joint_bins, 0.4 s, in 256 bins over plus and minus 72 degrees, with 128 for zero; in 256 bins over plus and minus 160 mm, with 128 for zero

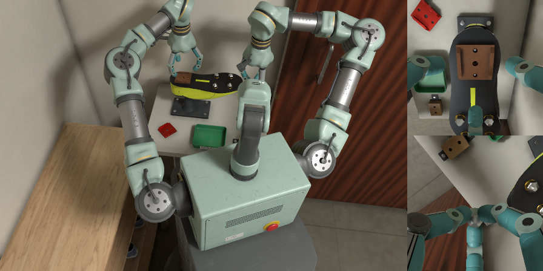R joints 132 43 -104 113 -94 113 -150, 395 -200 246, 0 0 -100, 100 0 0, 10, tips 0 -13 146, 11 5 146, -12 6 144. L joints 115 4 -99 61 -104 118 21, 556 2 225, 0 0 -100, 100 9 0, 72, tips 0 44 146, 38 -22 147, -38 -21 147. Torso joints 246. Base. Camera -370 238 1069, 57 -20 -79, -31 -95 1

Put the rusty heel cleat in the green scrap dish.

128 128 128 128 128 128 128 0 128 128 127 128 128 128 128 128 128 127 128 129 130 128 126 131 129 128 128 128 128 128 128 128 128 128 128 128 128 128
